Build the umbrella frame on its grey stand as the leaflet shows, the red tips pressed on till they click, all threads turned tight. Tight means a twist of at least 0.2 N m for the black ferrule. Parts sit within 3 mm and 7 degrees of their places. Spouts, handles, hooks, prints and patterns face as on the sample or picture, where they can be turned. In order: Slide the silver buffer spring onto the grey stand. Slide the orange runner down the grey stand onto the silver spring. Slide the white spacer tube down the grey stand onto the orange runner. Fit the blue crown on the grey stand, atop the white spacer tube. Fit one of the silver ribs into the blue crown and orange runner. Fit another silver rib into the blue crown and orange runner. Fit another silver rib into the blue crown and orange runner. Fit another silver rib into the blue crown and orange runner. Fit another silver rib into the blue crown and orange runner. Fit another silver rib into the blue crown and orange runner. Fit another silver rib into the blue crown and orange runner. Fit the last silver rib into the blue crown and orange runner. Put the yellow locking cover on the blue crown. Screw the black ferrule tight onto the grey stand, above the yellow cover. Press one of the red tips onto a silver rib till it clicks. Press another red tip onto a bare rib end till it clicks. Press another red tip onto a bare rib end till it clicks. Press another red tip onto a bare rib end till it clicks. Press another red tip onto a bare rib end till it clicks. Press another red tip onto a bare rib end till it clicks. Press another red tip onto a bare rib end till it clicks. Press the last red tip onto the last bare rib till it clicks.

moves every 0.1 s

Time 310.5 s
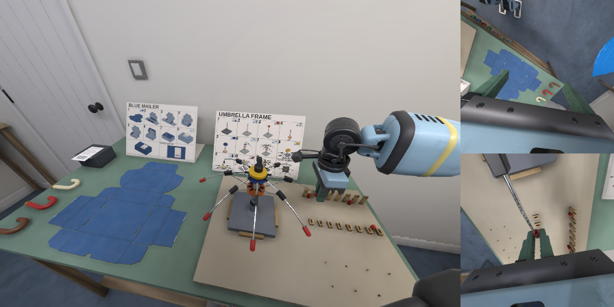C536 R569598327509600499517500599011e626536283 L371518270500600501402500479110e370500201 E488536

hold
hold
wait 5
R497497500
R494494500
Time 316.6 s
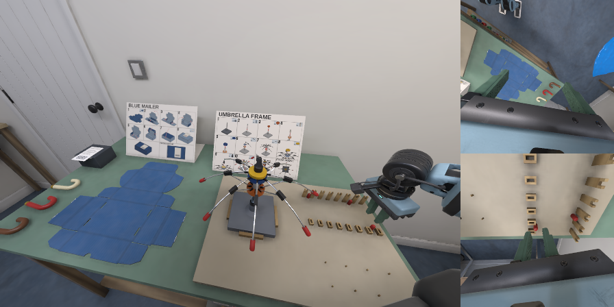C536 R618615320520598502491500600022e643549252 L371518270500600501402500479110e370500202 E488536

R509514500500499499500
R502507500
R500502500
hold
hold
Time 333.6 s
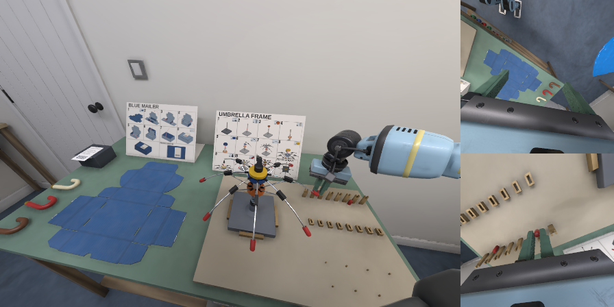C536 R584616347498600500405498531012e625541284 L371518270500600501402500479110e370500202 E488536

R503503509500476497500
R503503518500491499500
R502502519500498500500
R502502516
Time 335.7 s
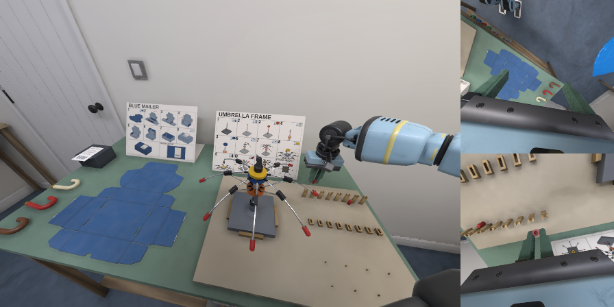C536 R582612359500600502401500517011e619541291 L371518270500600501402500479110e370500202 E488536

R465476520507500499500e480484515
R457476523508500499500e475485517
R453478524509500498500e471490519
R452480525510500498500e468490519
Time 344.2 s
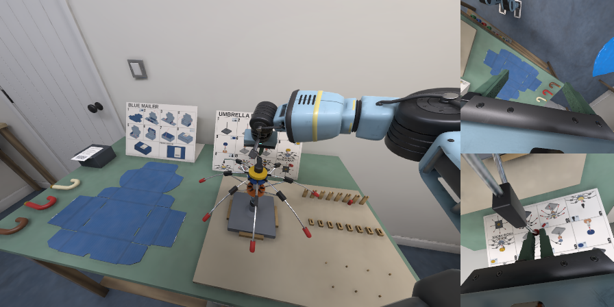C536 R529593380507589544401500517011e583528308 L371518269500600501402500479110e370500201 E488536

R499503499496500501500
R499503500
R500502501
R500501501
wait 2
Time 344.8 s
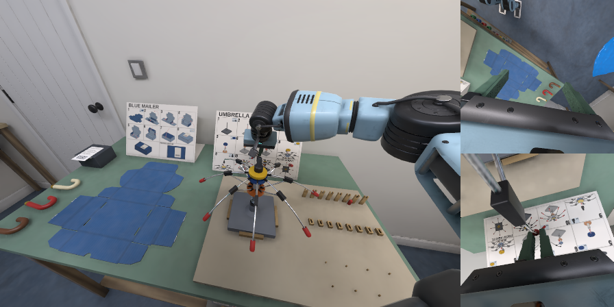C536 R528594380507591542401500517011e582529309 L371518270500600501402500479110e370500202 E488536

R500500501500500500518
R500499501
hold
hold
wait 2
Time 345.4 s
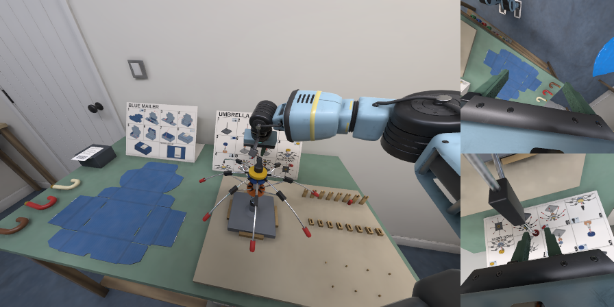C536 R528594380507591542401500517029e582529309 L371518269500600501402500479110e370500202 E488536

hold
R500482499
R503467496499502501500
R517469490499515506500
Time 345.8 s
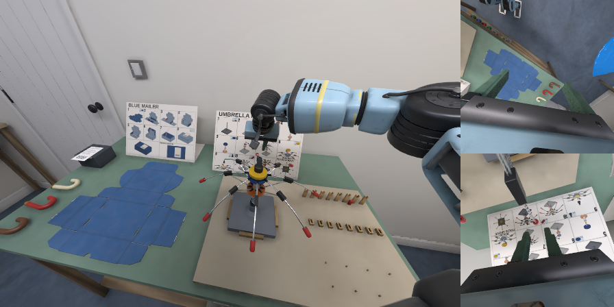C536 R530585379507591541402498521029e583525308 L371518269500600501402500479110e371500201 E488536

R533483485498528512500
R543493484497536516500e537495485
R546498483496539516500
R546500482496540515500
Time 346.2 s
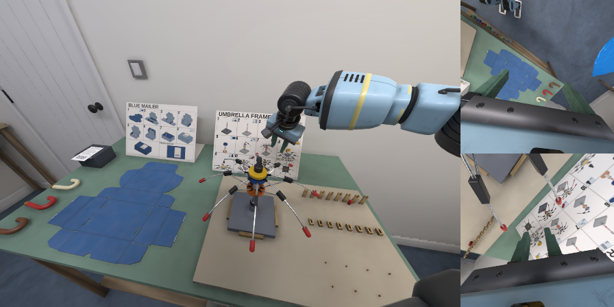C536 R548582371506594533430480569029e598523301 L371518269500600501402500479110e370500201 E488536

R546501482496540514500
R545503482496541513500
R545505483496541513492
R544508483496541512500e529506478
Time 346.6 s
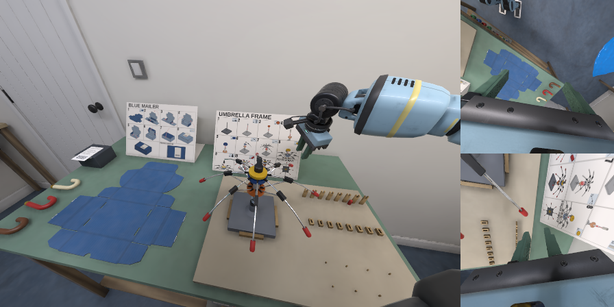C536 R568583363504597525489475596022e614527292 L371518269500600501402500479110e370500201 E488536

R543511483496542511500
R542515484495542509500
R541520485495542508500
R540523485495542508500
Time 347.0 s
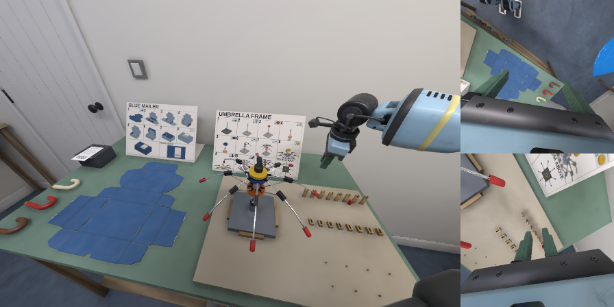C536 R587591356503599516552484584021e625531283 L371518269500600501402500479110e370500201 E488536

R539525485495542507500
R540525485495542506500e515511481
R540525484495542505500
R539525485495543504500
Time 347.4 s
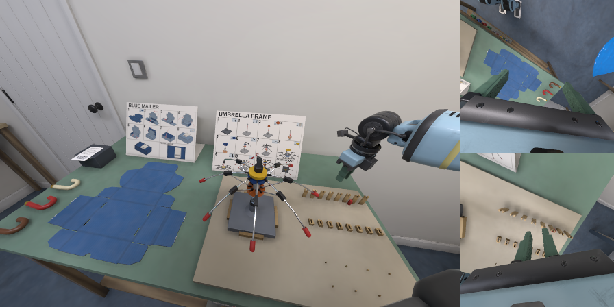C536 R604602349501600507593496536021e632537275 L371518270500600501402500479110e370500202 E488536

R538526485495542503500
R533523488496536502500
R526520490496528501500
R516518494497517501500
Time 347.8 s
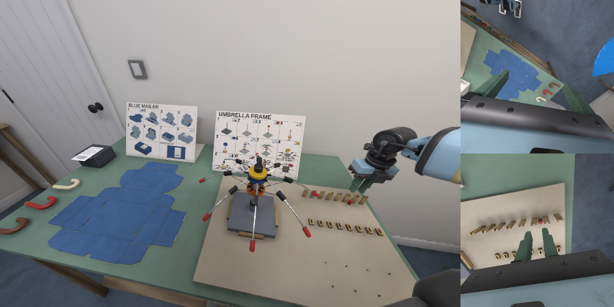C536 R617612343500600501599500487021e636542270 L371518269500600501402500479110e370500202 E488536

R506515498499507500500
R501508500
R500502500500500500500
R500500500500500500500
hold
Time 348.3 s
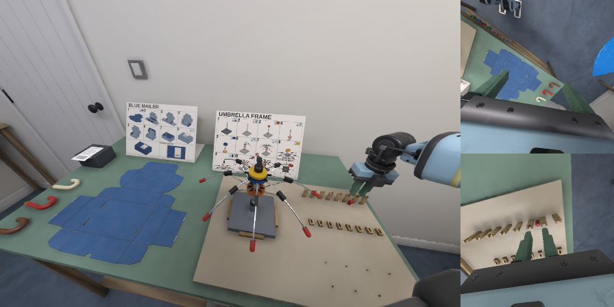C536 R618615343500600500599500483021e636543270 L371518269500600501402500479110e370500202 E488536

hold
hold
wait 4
R500509496
R500519493
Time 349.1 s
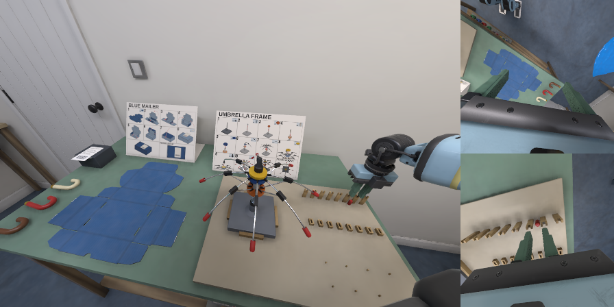C536 R618618342500600500599500484021e636544270 L371518270500600501402500479110e370500201 E488536

R500525495
R500525499
R500521502
R500514503
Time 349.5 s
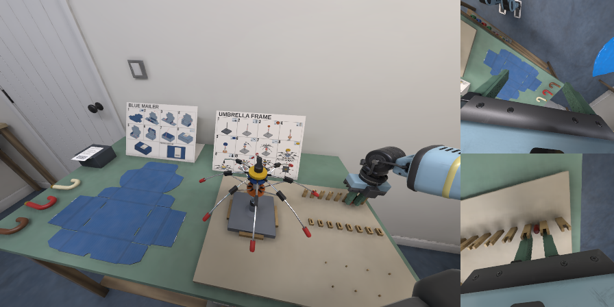C536 R618628342500600500599500484021e635546271 L371518269500600501402500479110e370500201 E488536

R500507502
hold
hold
hold
R500500500500500500497
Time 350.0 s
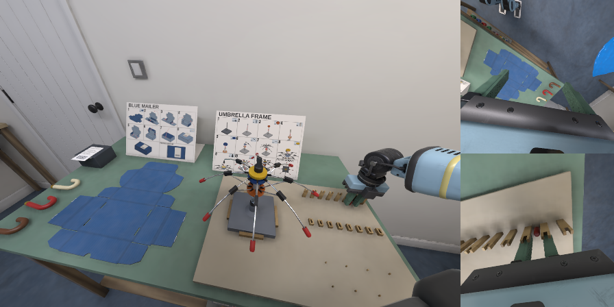C536 R618629342500600500599500484021e635546272 L371518269500600501402500479110e370500201 E488536

R500500500500500500496
R500500500500500500497
hold
R500500500500500500497
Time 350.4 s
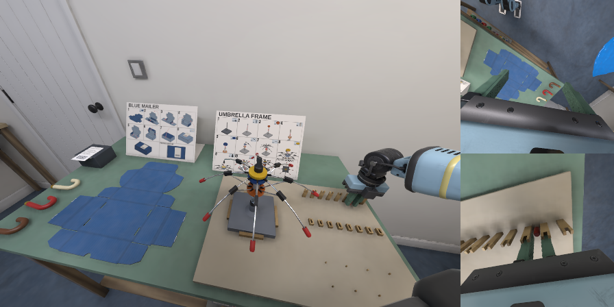C536 R618629342500600500599500484015e635546272 L371518269500600501402500479110e370500201 E488536

hold
R500500500500500500497
hold
hold
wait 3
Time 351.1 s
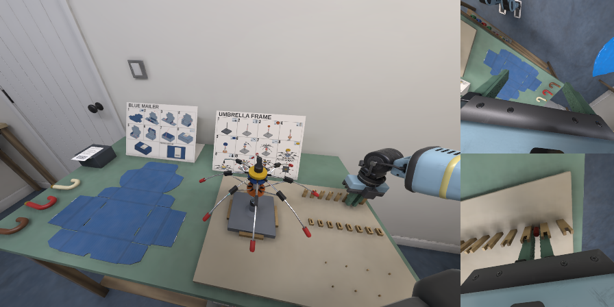C536 R618629342500600500599500484011e635546272 L371518269500600501402500479110e370500201 E488536

R499498494
R498497488
R498498485
R498499484
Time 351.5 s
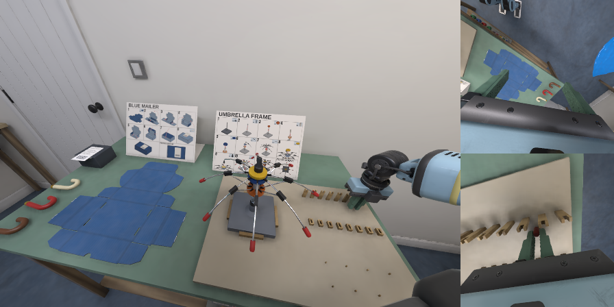C536 R618628338500600500599500484011e637547268 L371518269500600501402500479110e370500202 E488536

R499501487
R499503491
hold
hold
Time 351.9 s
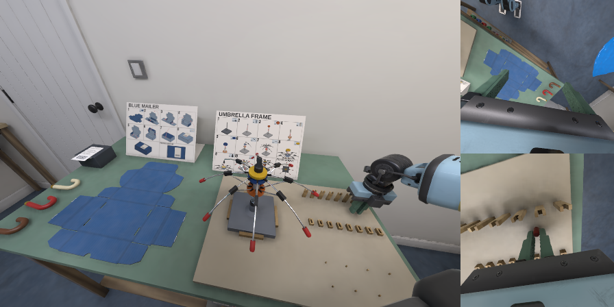C536 R617629334500600500599500484011e638547265 L371518269500600501402500479110e370500201 E488536

hold
R500500500500500500513
hold
hold
hold
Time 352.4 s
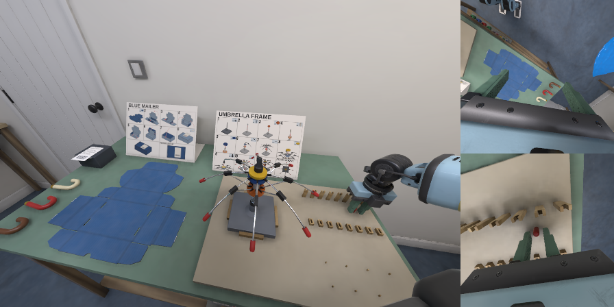C536 R617629334500600500599500484024e638547265 L371518269500600501402500479110e370500201 E488536

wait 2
R500499502500500500497
R500498503
R500498503
R500499501500500500497
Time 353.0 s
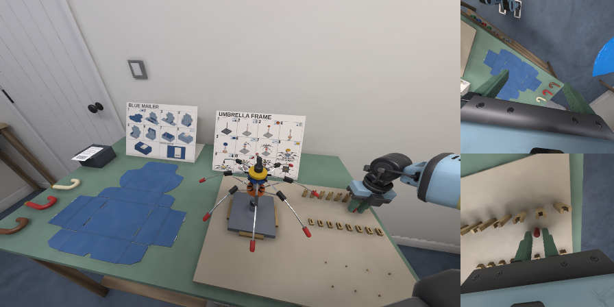C536 R617628335500600500599500484021e638547265 L371518269500600501402500479110e370500201 E488536

hold
R500500500500500500497
hold
R500500500500500500497
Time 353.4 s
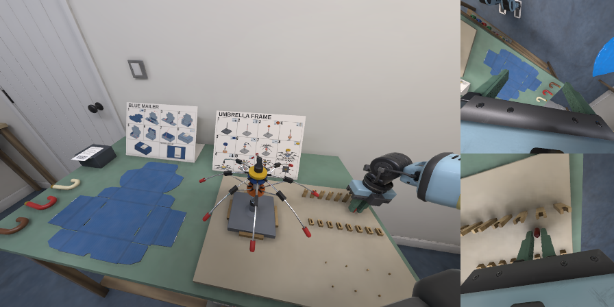C536 R617628335500600500599500484015e638547265 L371518269500600501402500479110e370500202 E488536

hold
R500500500500500500497
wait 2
R500500500500500500496
R500500500500500500508
hold
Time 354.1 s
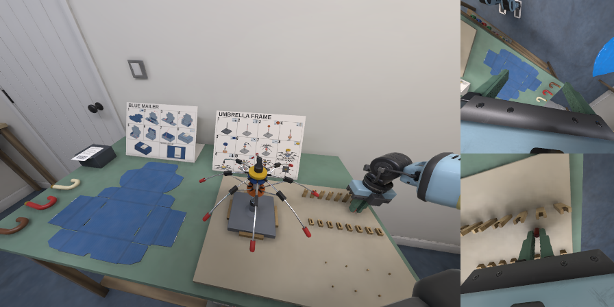C536 R617628335500600500599500484011e638547265 L371518269500600501402500479110e370500201 E488536

hold
hold
hold
R499488500500494500500
R497477501500485500500
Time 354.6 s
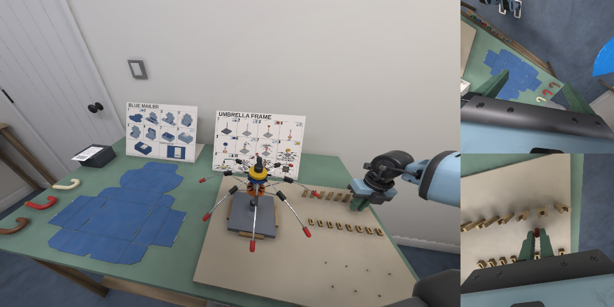C536 R617624335500600501600500490012e638547265 L371518269500600501402500479110e370500201 E488536

R494481502500473500500
R492492503500463500500
R492498504500458500500
R492498504500457500500
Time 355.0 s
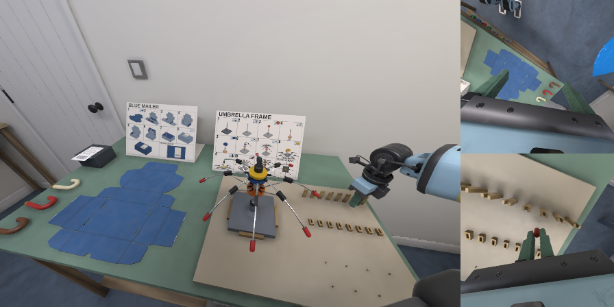C536 R614621336500600500589500545012e638546266 L371518269500600501402500479110e370500201 E488536

R491497504500457500500e497495507
R491497504500457500500
R491497504501457500500
R492498503500457500500
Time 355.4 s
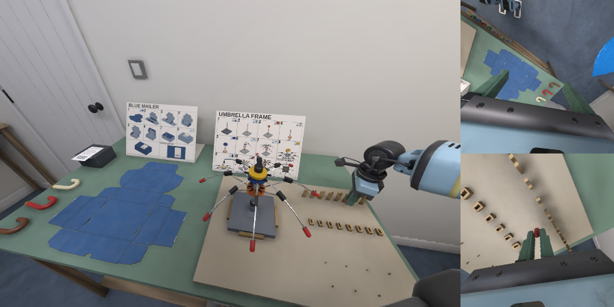C536 R610619338500600500543499590012e637545268 L371518270500600501402500479110e370500202 E488536

R492498504500458500500
R491498504500458500500
R491498504500457500500e497496506
R492497504500457501500e496496506
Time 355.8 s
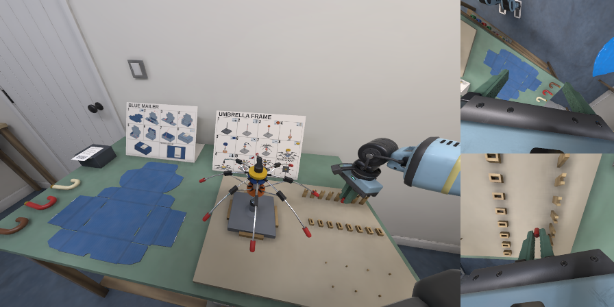C536 R606619339500600500488500599012e635544271 L371518269500600501402500479110e370500201 E488536

R492497504500457501500e497497505
R492498503501457500500e497497505
R492498503501457500500
R491496504500457500500
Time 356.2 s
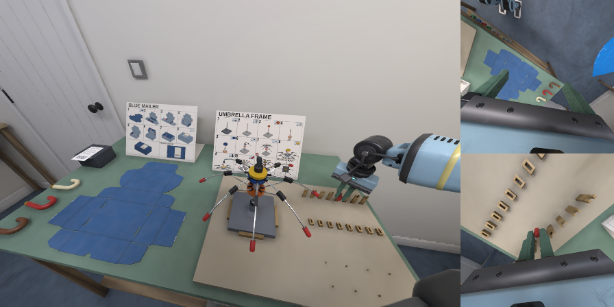C536 R602617341500600501424499565012e634543273 L371518269500600501402500479110e370500202 E488536

R491498504500457500500
R492498505500460500500
R496500512500471500500
R500501519500484500500
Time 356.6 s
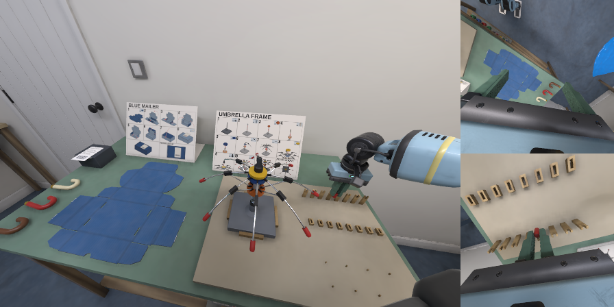C536 R600617346500600500402500520012e631543277 L371518269500600501402500479110e370500202 E488536

R502501520501493500500e489495515
R502501518
R502501514501500500508
R502504509
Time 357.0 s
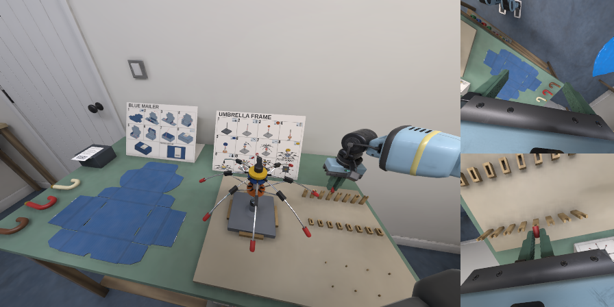C536 R601617352500600500401500516012e627542283 L371518270500600501402500479110e370500202 E488536

R501507505
R500508502
R500506500
hold
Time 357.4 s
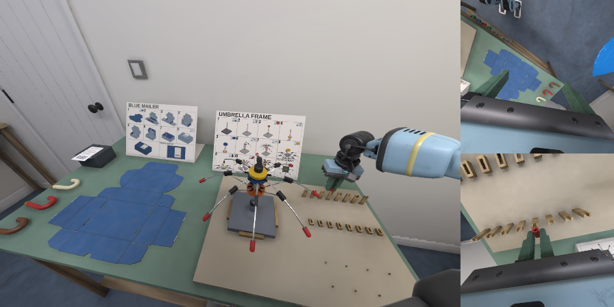C536 R601620353500600501401500516012e626543284 L371518270500600501402500479110e370500201 E488536

hold
hold
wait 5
R500502500
R500503500
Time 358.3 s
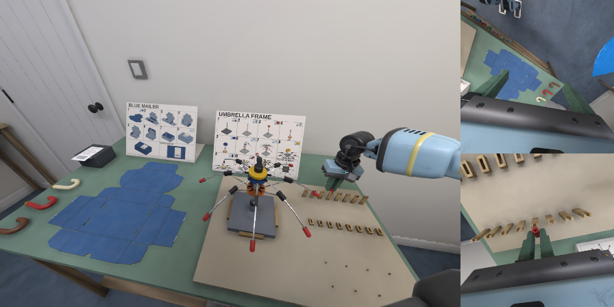C536 R601620353500600501401500516012e626543284 L371518269500600501402500479110e370500201 E488536

R500503500
hold
hold
hold
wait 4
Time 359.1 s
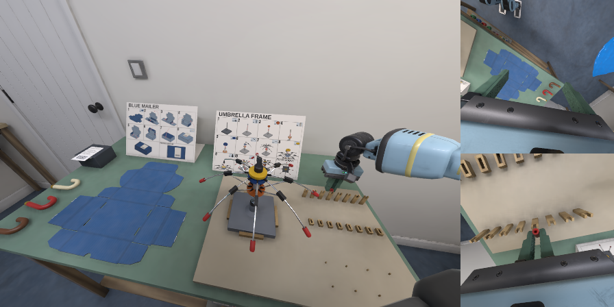C536 R601621353500600501401500516012e626543284 L371518270500600501402500479110e370500202 E488536

R500488501500500500490
R499476503500499500500
R491469505500496500500
R481468506501491500500
